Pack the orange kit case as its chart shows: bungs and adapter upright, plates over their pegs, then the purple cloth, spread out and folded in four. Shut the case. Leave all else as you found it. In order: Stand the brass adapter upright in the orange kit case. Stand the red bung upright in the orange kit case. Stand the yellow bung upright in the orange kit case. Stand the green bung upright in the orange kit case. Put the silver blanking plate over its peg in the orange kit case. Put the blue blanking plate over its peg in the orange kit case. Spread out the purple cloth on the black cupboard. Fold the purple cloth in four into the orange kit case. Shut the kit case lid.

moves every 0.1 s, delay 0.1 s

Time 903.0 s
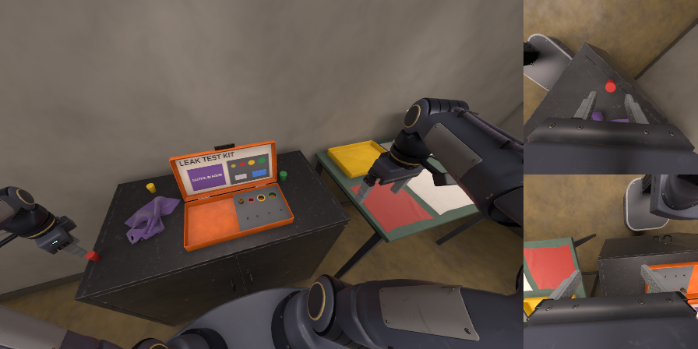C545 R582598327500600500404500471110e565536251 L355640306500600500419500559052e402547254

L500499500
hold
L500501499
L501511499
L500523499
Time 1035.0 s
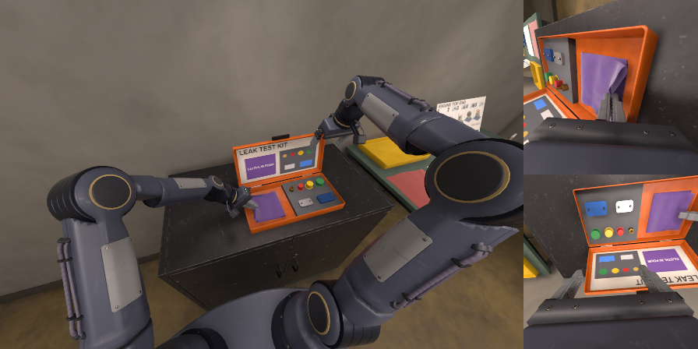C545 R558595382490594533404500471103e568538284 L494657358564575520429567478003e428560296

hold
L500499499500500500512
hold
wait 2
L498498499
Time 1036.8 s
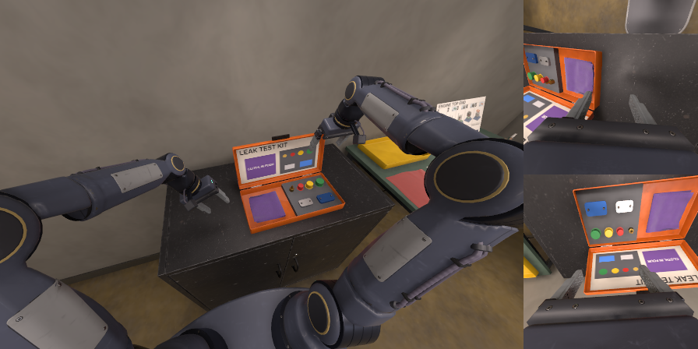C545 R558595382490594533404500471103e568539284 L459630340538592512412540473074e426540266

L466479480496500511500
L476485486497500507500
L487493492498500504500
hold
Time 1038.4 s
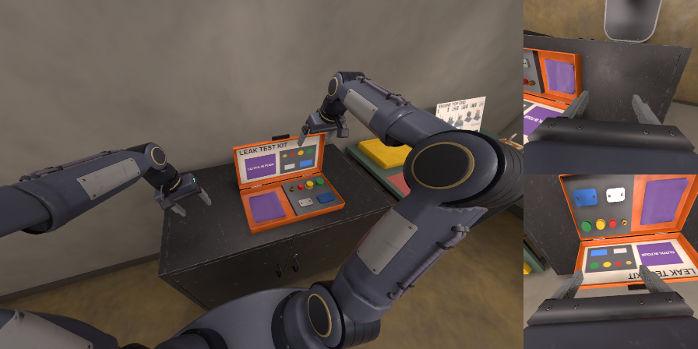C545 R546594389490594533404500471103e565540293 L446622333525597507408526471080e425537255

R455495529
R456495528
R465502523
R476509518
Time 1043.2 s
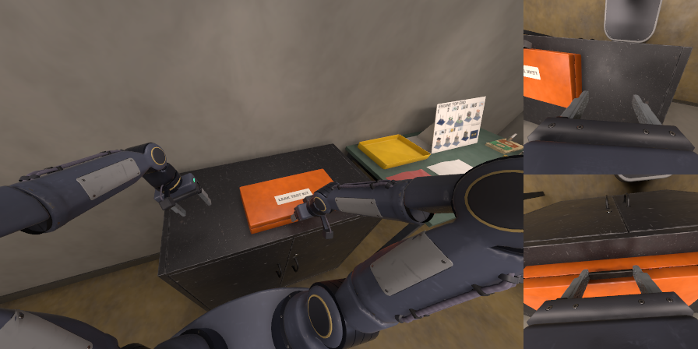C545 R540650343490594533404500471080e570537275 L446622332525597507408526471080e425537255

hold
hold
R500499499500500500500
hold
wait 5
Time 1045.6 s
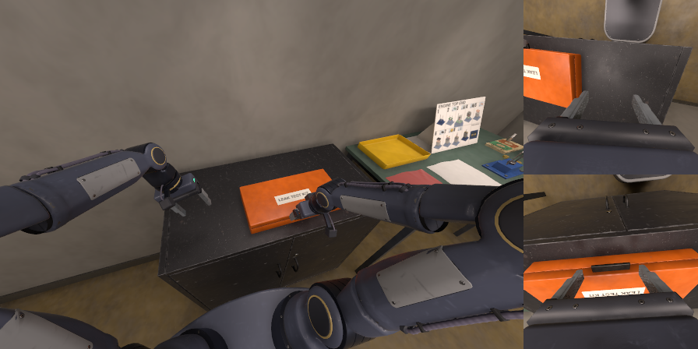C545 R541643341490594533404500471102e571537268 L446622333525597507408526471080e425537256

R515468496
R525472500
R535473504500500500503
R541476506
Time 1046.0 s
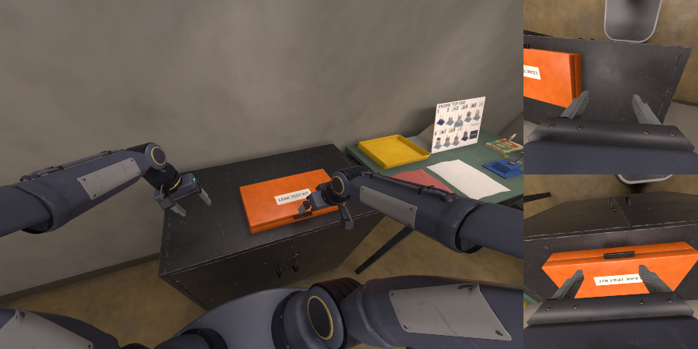C545 R549630341489594533404500470102e574539255 L446622333525597507408526471080e425537256

R544476507
R544477507
R541479506
R535482506
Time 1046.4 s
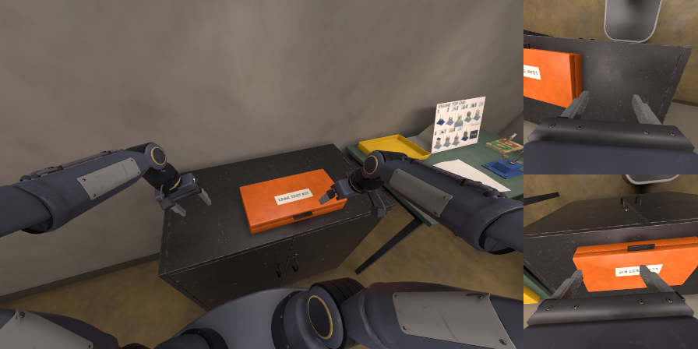C545 R567620344489594533405499470105e574540250 L446622333525597507408526471080e425537256

R525487504
R515493502
R506497500
hold
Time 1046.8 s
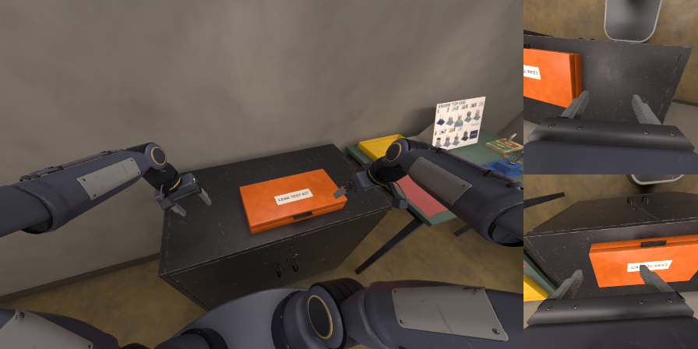C545 R576616346489594533404500470105e574539251 L446622333525597507408526471080e425537256

hold
hold
hold
hold
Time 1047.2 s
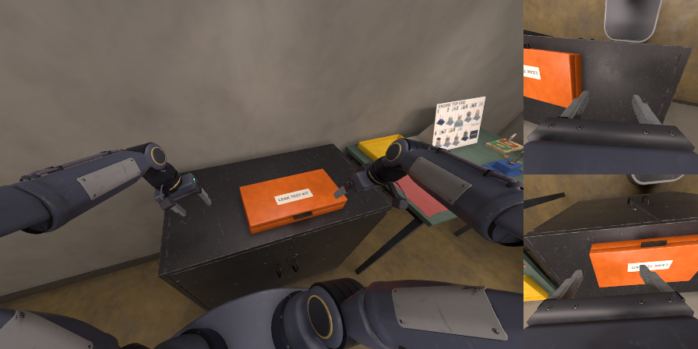C545 R576616346489594533404500470105e574539251 L446622333525597507408526471080e425537256

R499499499
hold
hold
hold
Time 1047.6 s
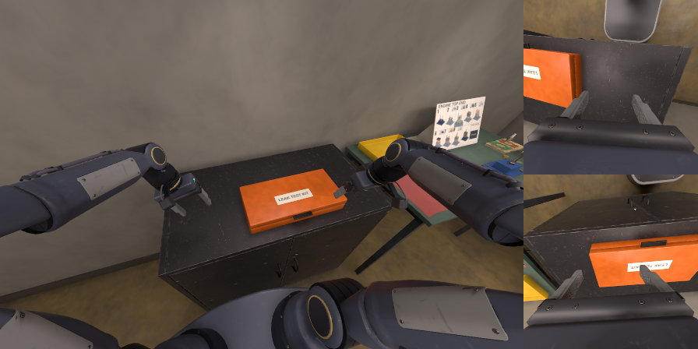C545 R576616346490594533404500471105e574539251 L446622333525597507408526471080e425537256

done
